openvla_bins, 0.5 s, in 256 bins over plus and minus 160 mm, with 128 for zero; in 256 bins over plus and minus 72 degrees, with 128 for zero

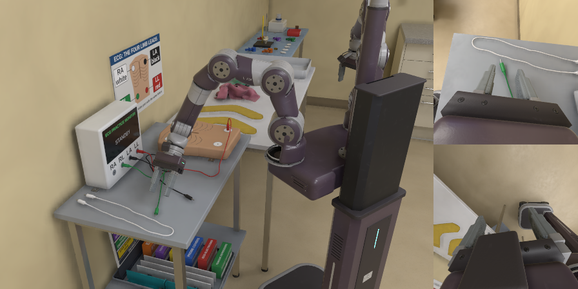R 604 -282 1778, 3 81 58, 67 41 -62, 94. L -187 151 1294, -30 93 -21, -90 -21 38, 44. Base. Camera 805, -1 -88 -47

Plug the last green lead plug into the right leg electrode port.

128 128 128 128 128 128 255 127 132 127 127 127 127 119 128 128 128
